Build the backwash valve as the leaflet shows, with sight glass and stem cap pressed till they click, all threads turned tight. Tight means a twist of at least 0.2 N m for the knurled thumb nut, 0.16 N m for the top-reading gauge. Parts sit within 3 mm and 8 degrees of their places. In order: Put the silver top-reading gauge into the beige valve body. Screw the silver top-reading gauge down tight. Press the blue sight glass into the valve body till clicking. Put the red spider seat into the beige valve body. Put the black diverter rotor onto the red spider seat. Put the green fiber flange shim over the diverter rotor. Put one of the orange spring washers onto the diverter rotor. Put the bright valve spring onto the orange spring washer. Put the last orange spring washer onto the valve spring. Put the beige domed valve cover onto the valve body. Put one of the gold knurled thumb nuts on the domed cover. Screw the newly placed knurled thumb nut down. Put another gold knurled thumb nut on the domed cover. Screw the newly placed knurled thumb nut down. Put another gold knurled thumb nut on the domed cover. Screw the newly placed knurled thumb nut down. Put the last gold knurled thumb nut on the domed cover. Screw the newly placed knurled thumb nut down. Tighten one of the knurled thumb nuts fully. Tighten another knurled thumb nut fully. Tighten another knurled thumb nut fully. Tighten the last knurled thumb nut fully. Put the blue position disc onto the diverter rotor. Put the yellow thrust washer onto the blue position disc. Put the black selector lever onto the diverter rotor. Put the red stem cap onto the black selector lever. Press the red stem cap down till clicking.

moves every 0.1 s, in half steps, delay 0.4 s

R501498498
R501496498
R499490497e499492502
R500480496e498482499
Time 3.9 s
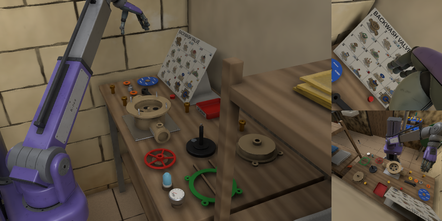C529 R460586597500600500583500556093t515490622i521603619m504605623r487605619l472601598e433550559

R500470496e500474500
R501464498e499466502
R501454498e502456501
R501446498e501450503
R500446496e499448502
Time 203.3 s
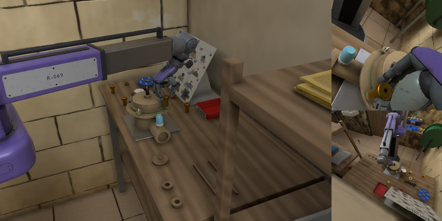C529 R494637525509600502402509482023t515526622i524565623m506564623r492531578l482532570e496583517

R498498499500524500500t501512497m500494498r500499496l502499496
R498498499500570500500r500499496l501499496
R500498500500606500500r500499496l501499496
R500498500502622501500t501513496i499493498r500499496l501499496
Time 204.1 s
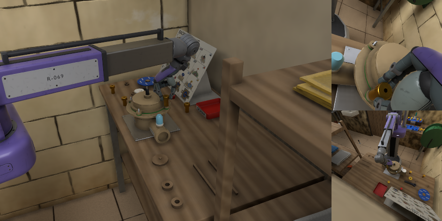C529 R494637525508600496406509533020t515529622i524563623m506563622r492529572l484530562e496583504

R501498498501622498500r500500496
R501500498501622498500
R502500496501624498500
R502498496499624497500
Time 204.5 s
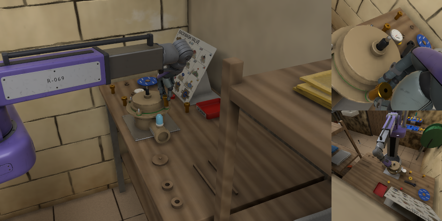C529 R494637525503600491464510593019t515529622i524563623m506563622r492528568l484530558e483583490

R500498496499622497500
R500500496499620497500
R500500496499622497500
R500498496497622497500
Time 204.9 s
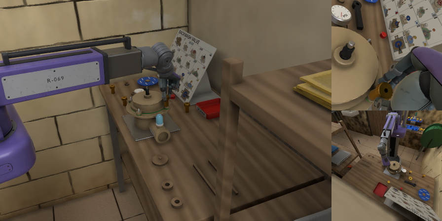C529 R494638525494599492548510587019t514529622i523563623m506563622r492528565l484530557e465583489

R498498495496622498500
R498498495496622498500
R498498495496622500500t503516494i499489497r499501498l500501500
R497498497497624501500
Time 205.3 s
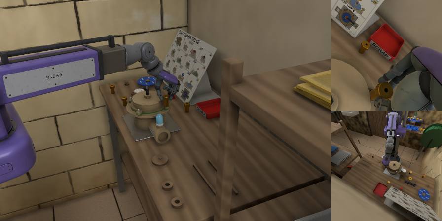C529 R494638525490599499597510522019t514530622i524564623m505564622r492528565l484530557e455583500

R497498497497622501500
R497498497497622501500
R497498497499622502500
R497498497499622502500
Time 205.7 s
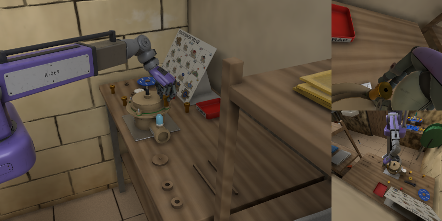C529 R494638525493600506580510440019t515530622i524564623m506564623r492528565l483531556e458583518

R497498497499596502500
R498498499499550502500t503514495i498492498m500494498r500500498
Rt503512497i498493499m500495499
R499498497500502500500t504514496i498492498m500495498
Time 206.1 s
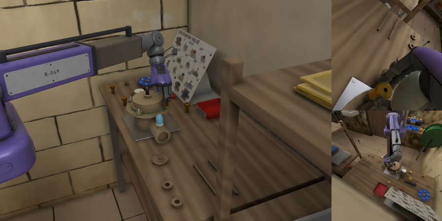C529 R494638525500600510507510401019t515529622i525563623m506563622r492529565l483531556e474583529

Rt504515495i497491498m500493497
Rt504518494i497490498m500492497
Rt503513496i498493498m500494498r500500499
Rt501505499i500497500m500498500
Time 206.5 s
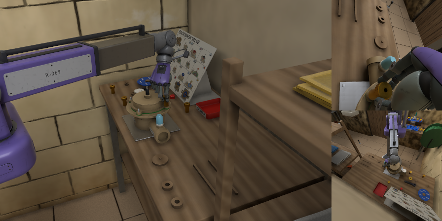C529 R494638525502600509474509404019t514529622i525563623m506564623r492529564l483531556e479583530

Rt500499500i501500500m500501500r499500500l499500500
Ri501501500r499500500l500500499
Rt500499500i500501500m500501500r500500499l501500500
Ri500501500m500501500r501500500l501500500
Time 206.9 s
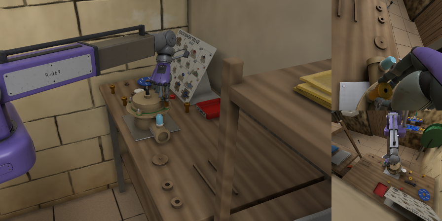C529 R494638524502600508474509404022t514527622i525564623m506564623r492529564l482531556e479583530

Rt500497500i500504500m500504500l500500501
Rt501494500i499510500m500508500r500500503l500500506
Rt501494500i499509499m500508500r499501506l500500505
Rt501497500i499506500l500500506
Ri500501500l500501508
Rr500502505l500500505
Rr500502505
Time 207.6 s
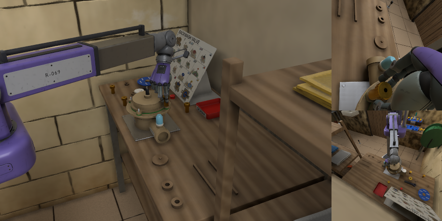C529 R494638525502600508474509404035t515522622i524572623m506572623r492529568l483531559e479583530

Rr500501503l500500502
Rr500501503l500501502
R499496497r500500503l500501505
R499494497
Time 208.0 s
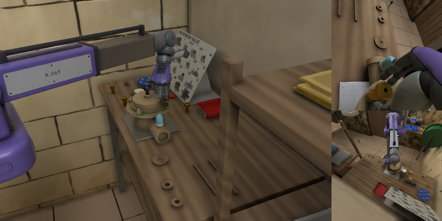C529 R494638525503600508474509404037t515521622i524573623m506574623r492531574l482531565e479583530

R499482497507500499500
R497466497512498497500
R493436501515488496500
R484412510512476497500
R470414528503450499500
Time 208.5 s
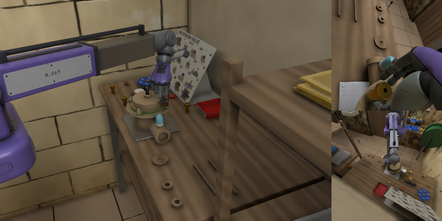C529 R494637525503600509474509404037t515521622i524573623m506574623r492531578l482532570e479582529

R458434544491428500500
R449462554485414500500
R448486555486412496500
R447506553493412497500
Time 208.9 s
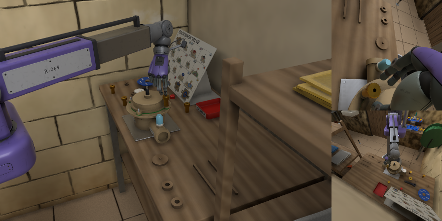C529 R492624527503598518485518403037t515521622i524573623m506574623r492531579l482532570e472568527

R446518555498410499500
R446526555500410500500
R447532553503410499500
R447536553503410499500
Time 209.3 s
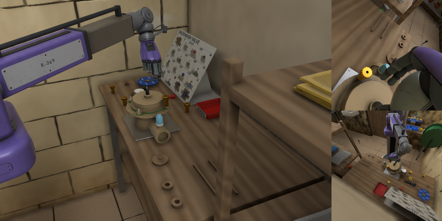C529 R482617537496600508543509410037t515521622i524573623m506574623r492531579l482532570e452566536

R446540555502410501500
R446542555502410501500
R446544555502410501500
R444544554504410502500
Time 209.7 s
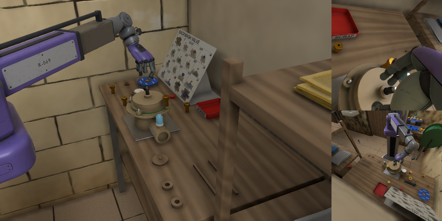C529 R471623549492600503588509454037t515521622i524573623m506574623r492531579l482532570e435572534

R444544554504410502500
R444546555504410502500
R446548555504412502500
R450548552504416502500
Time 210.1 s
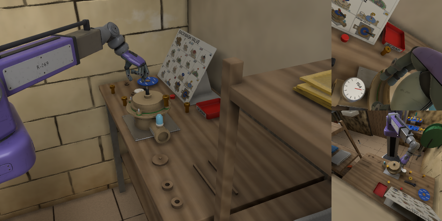C529 R460632560492600497598509515037t515521622i524573623m506574623r492531579l482532570e426579530

R455546545502424501500
R470538532501444503500
R480530519503464503500
R491516509503484503500
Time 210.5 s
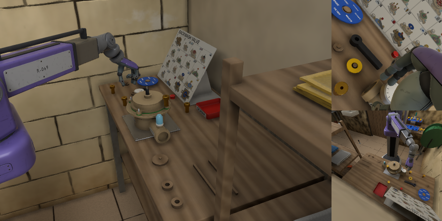C529 R448642572494600493570509570037t515521622i524573623m506574623r492531579l482532570e424587530

hold
R501498498502500501500
hold
hold
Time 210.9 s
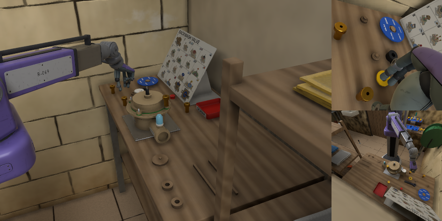C529 R442649578497600491541509591037t515521622i524573623m506574623r492531579l482532570e426593533

R501512498
R501526498
R501546498
R499558497
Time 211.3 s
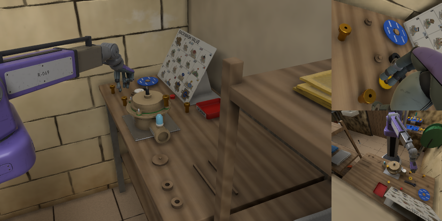C529 R442649578497600492540509591037t515521622i524573623m506574623r492531579l482532570e426593532

R499552497
R501536498
R502518496
hold
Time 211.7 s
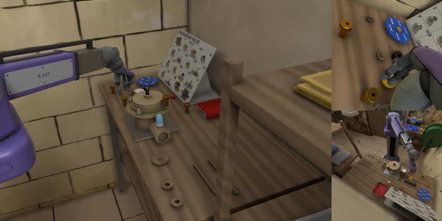C529 R443656578496600492541509591037t515521622i524573623m506574623r492531579l482532570e426600533

hold
hold
hold
Rt500502500i499497500m500498500
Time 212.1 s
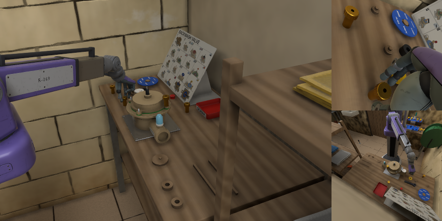C529 R443663578496600492541509591037t515521622i524573623m506574623r492531579l482532570e426605533

Rt500505500i499494500m500495500
Rt500505500i500494500
Rt500505500i500493500m500495500
Rt500504500i500494500m500495500
Rt500504500i500493499m500495500
Rt500499500i500499500m500495500
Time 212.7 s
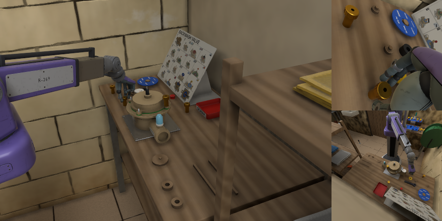C529 R443663578497600492541509591029t515525622i523568623m506570623r492531579l482532570e426605533

Rm500495500
Rm500495500
Rt500507498i499496499m500498499r500500499
Rt501514497i499493499m500497498r500499496l501500497
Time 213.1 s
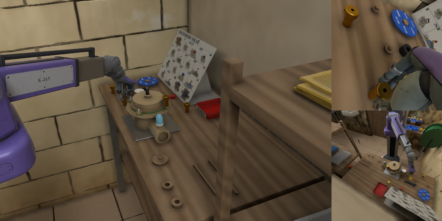C529 R443663578497600492541509591023t515527622i524564623m506564623r492531579l482532570e426605533

Rt500512497i499495499m500499498l501499496
R500496500t501512497i499494499m500496498r500499496
R501482498499498502500t501512497i499492499m500494498r500499496l501499496
R500460496499494502500t502513496r500499496l501499496
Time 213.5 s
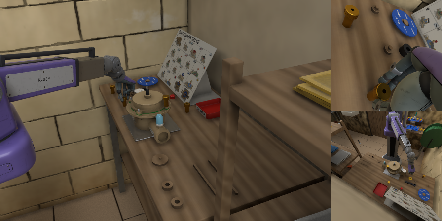C529 R443663578497600492541509591021t515527622i524564623m506562623r492531578l482532569e426605533

R504428486500480500500m500494498r500499496
R507404475500462500500r500499496l501500496
R513402462500436500500t502515495i499492498m500494497r500499496
R516414450502416501500t502517494i499491498m500493497r500499496l501500497
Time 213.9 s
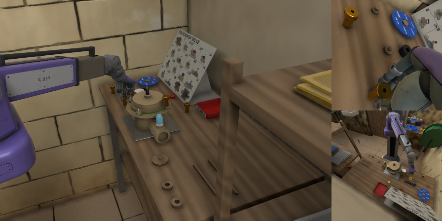C529 R443660578496600492539509592020t514528622i524563623m506562623r492530573l483531564e427602533

R518434447502406501500t502518494i498490498m499492497r500499496l500500497
R519448445500404500500r500499496
R519462445499404502500i498489497r500500496
R519468445499404502500l500501499
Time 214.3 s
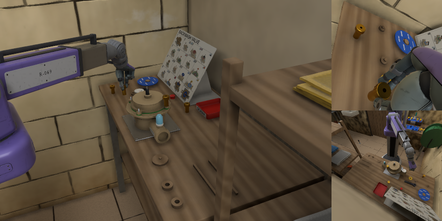C529 R445642571500600491500509600019t515529622i524564623m506563623r492529569l484530560e436587526

R519472445499406502500
R520474443499404502500
R520476443499404502500r500501498
R519480445497406501500
